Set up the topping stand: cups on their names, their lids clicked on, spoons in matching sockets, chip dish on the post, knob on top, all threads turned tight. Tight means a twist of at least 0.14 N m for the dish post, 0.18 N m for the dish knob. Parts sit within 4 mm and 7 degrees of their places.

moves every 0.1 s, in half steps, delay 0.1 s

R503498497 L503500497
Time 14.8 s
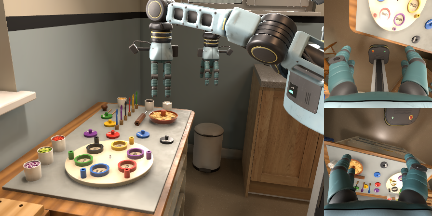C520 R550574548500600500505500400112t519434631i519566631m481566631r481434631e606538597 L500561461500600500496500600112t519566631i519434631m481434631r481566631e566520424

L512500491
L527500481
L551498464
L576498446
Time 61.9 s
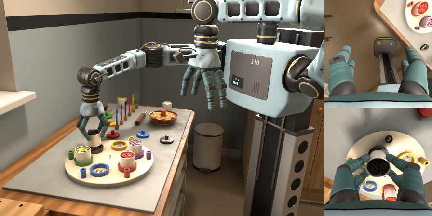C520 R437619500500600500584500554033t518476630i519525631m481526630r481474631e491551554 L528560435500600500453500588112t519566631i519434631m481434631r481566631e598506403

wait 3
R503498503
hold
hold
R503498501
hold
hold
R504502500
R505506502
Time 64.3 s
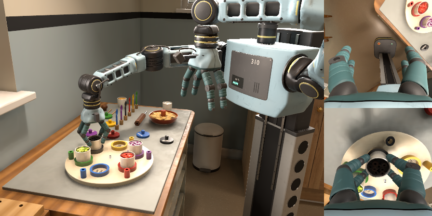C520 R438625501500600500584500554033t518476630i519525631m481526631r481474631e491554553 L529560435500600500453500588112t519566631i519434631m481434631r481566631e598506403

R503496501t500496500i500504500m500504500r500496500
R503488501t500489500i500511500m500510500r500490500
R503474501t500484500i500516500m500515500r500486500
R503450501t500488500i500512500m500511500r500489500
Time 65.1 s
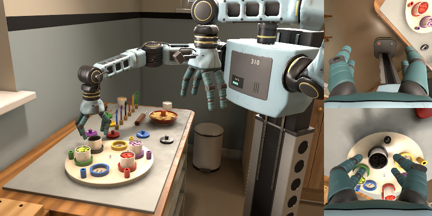C520 R437616502500600500585500552065t519460631i519540631m481540631r481460631e491550556 L529560435500600500453500588112t519566631i519434631m481434631r481566631e598506403

R474478629494546496500e512484587
R472492641492548497500
R472500645492548497500
R476504643493548499500
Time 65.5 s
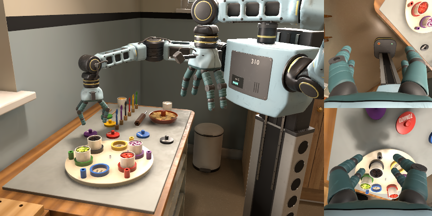C520 R433611521501600496595500530065t519460631i519540631m481540631r481460631e492547571 L528560435500600500453500588112t519566631i519434631m481434631r481566631e598506403

R479504644493550499500
R483506644493550499500
R487506647494550501500
R491506647494548501500
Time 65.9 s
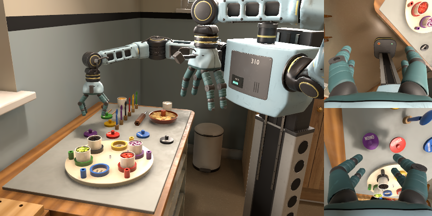C520 R429611544500600491600500503065t519460631i519540631m481540631r481460631e497548585 L528560435500600500453500588112t519566631i519434631m481434631r481566631e598506403

R495504646494548501500
R501504645494548501500
R505504645495550503500
R512504644495550503500
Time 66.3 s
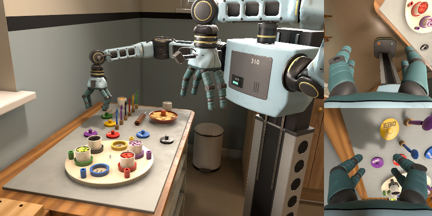C520 R427613568497599487597500476065t519460631i519540631m481540631r481460631e503549596 L528560435500600500453500588112t519566631i519434631m481434631r481566631e598506403

R516504645494550505500
R524506643494548505500
R531506642494548505500
R537504642495548504500
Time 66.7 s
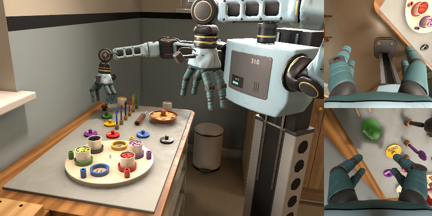C520 R429614592491598485586500450065t519460631i519540631m481540631r481460631e510550605 L528560435500600500453500588112t519566631i519434631m481434631r481566631e598506403

R542504639495550504500
R547504639495550504500
R548504637496550506500
R549506634496548506500
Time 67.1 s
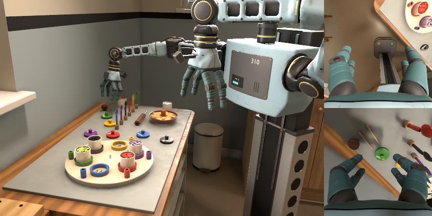C520 R435615615484598485569500428065t519460631i519540631m481540631r481460631e519551613 L528560435500600500453500588112t519566631i519434631m481434631r481566631e598506403

R548506628496546506500
R543510612498540505500
R535512594498534505500
R526516565500524504500
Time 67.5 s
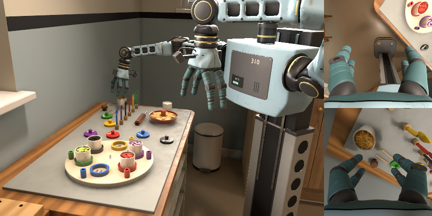C520 R442616636477597487548500412065t519460631i519540631m481540631r481460631e525551617 L528560435500600500453500588112t519566631i519434631m481434631r481566631e598506403

R518516543501516502500
R509512520501508502500
R506508508
hold
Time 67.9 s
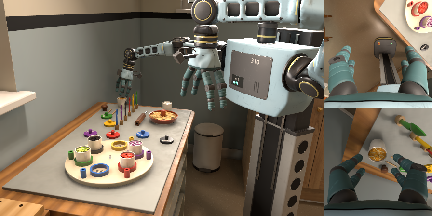C520 R445619645475596490538500407065t519460631i519540631m481540631r481460631e526551618 L528560435500600500453500588112t519566631i519434631m481434631r481566631e598506403

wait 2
R502498499
hold
R502506499t500505500i500495500m500495500r500505500
R504518498
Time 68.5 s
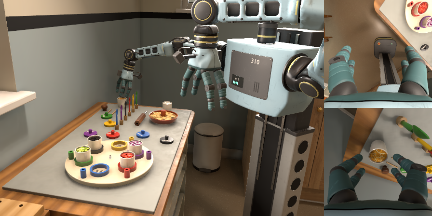C520 R445620645474596490538500407065t519460631i519540631m481540631r481460631e526551618 L528560435500600500453500588112t519566631i519434631m481434631r481566631e598506403

R504534498t500505500i500495500m500495500r500505500
R504546498t500505500i500495500m500495500r500505500
R504546498t500505500i500495500m500495500r500505500
R504538498t500505500i500495500m500495500r500505500
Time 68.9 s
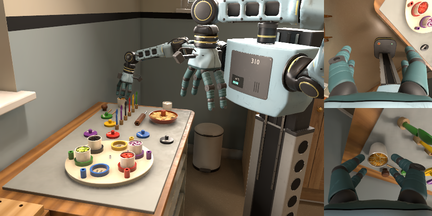C520 R445625645474596490538500407054t519465631i519535631m481535631r481465631e525552617 L528560435500600500453500588112t519566631i519434631m481434631r481566631e598506403

R504526500500500500500t500505500i500495500m500495500r500505500
Rt500505500i500495500m500495500r500505500
Rt500505500i500495500m500495500r500505500
Rt500504500i500495500m500495500r500505500
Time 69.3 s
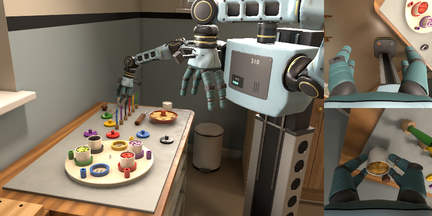C520 R445630645474596490538500407043t519471631i519530631m481530631r481470631e523553616 L528560435500600500453500588112t519566631i519434631m481434631r481566631e598506403

Rt500504500i500495500m500501500r500501500
Rt500499500i500498500m500501500r500499500
Rt500503499i500494498m500493498r500507498
Rt500507498i500489497m500487497r500513497
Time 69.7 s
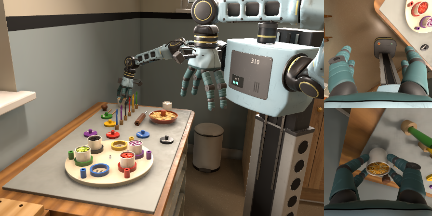C520 R445630646474596490538500407037t519474631i519527631m481530631r481472631e523553616 L528560435500600500453500588112t519566631i519434631m481434631r481566631e598506403

Ri500488497m500487497r500514497
hold
R503496497r500512497
hold
R503496497
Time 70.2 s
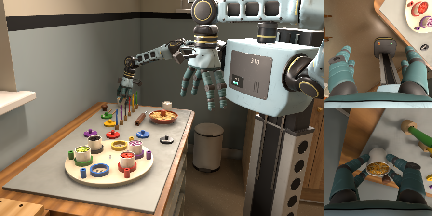C520 R445630645475596490538500407034t519475630i519525631m481527631r481473631e523553616 L528560435500600500453500588112t519566631i519434631m481434631r481566631e598506403

R503496497
hold
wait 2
R504486498
R502472495500498500500
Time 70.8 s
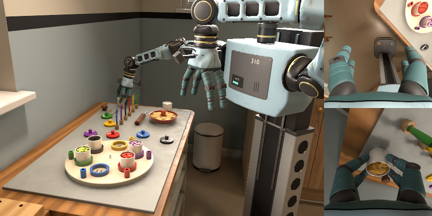C520 R445630645474596490538500407034t519475630i519525631m481527631r481473631e523553616 L528560435500600500453500588112t519566631i519434631m481434631r481566631e598506403

R496454482500496500500
R487444466500492500500
R473446437500488500500
R460454413500486500500
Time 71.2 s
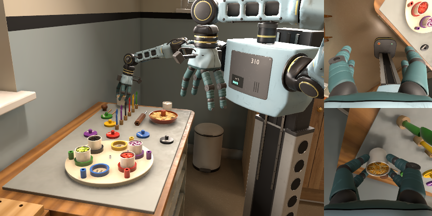C520 R444625643475596489539500408034t519475630i519525631m481527631r481473631e525552617 L528560435500600500453500588112t519566631i519434631m481434631r481566631e598506403

R449466389500484500500t500508498i500487496m500486497r500515496
R443478377500482500500t500509498i500485496m500485497r500516496
R443486368498482501500i500484495m500484496r500517495
R445492367498480501500
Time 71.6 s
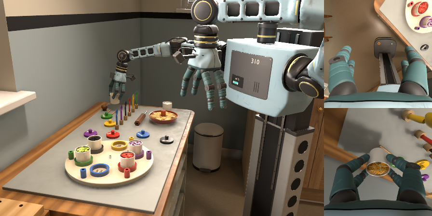C520 R436619627476596487547500412033t519476630i519525631m481527631r481473631e522551615 L528560435500600500453500588112t519566631i519434631m481434631r481566631e598506403

R450492364499482503500
R456494362501482502500
R461494359500482500500
R469492358500480500500
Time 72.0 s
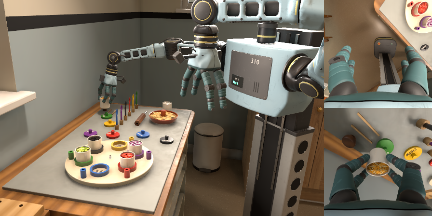C520 R427618605477596485556500417033t519476630i519525631m481527631r481474631e515552610 L528560435500600500453500588112t519566631i519434631m481434631r481566631e598506403

R477492356498480501500e459496459
R488492356498482501500e465492463
R499492355498482501500
R512494355500482500500
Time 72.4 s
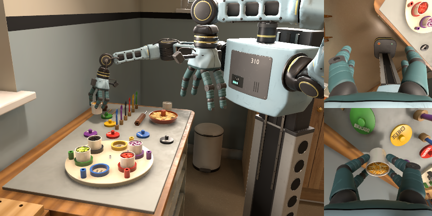C520 R422618582479596482565500424033t519476630i519525631m481527631r481474631e509552604 L528560435500600500453500588112t519566631i519434631m481434631r481566631e598506403

R524492357500482500500
R539494361500480500500
R554494365498480501500
R566494372498480501500
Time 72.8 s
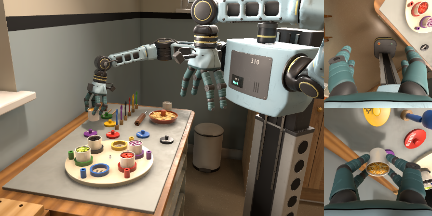C520 R425617558481596481572500431033t519476630i519525631m481527631r481474631e505551599 L528560435500600500453500588112t519566631i519434631m481434631r481566631e598506403

R577494376498482501500
R586494381500482500500
R592494385500482500500e490494487
R593494386499480498500e484490481
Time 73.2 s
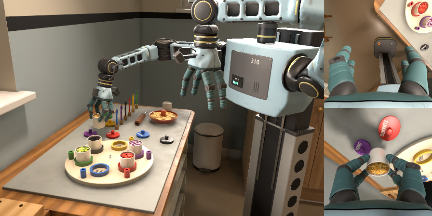C520 R436617538483596479579501439033t519476630i519525631m481527631r481474631e504551598 L528560435500600500453500588112t519566631i519434631m481434631r481566631e598506403

R592494389499480498500
R590496394499482498500
R581500408500484500500
R568504422500488500500
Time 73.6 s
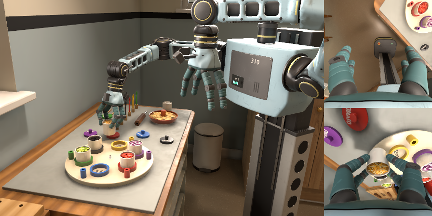C520 R451616519485596477585501447033t519476630i519525631m481527631r481474631e502550594 L528560435500600500453500588112t519566631i519434631m481434631r481566631e598506403

R549508444499490498500
R532512463
R518510481
R507506492498498501500
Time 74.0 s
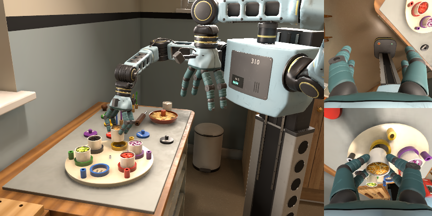C520 R460618509487596477588500453033t519476630i519525631m481527631r481474631e499550590 L528560435500600500453500588112t519566631i519434631m481434631r481566631e598506403

R504502498
hold
hold
hold
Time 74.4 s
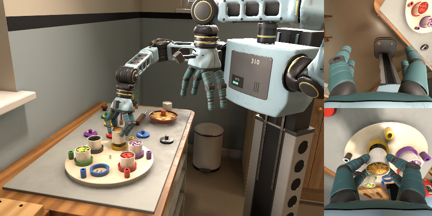C520 R460619508487596476588500453033t519476630i519525631m481527631r481474631e499551590 L528560435500600500453500588112t519566631i519434631m481434631r481566631e598506403

hold
hold
R503500501
hold
hold
R503498501
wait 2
